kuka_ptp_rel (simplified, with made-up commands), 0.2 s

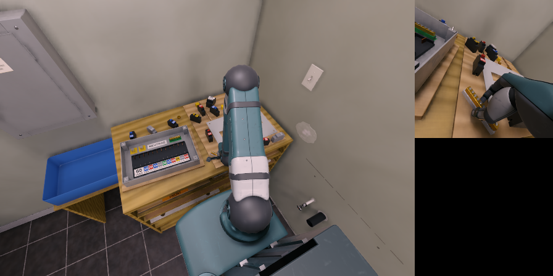R joints 22 54 139 -54 11, 423 -122 31, 12 8 -99, 86 -51 6, 8, tips 19 30 125, 16 64 126, 6 44 68. Torso joints 747. Base. Head -24 54. Camera 7 143 870, 54 -24 -81, -41 -91 0

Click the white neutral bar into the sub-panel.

PTP_REL {A1 0.71, A2 3.58, A3 1.14, A4 -9.46, A5 8.14}
GRIP(8.9)
SET_thumb({thumb_x -2.9, thumb_y 0.4, thumb_z -1.0})
SET_index({index_x 0.0, index_y -1.2, index_z 0.1})
SET_middle({middle_x 0.0, middle_y 0.1, middle_z 2.0})
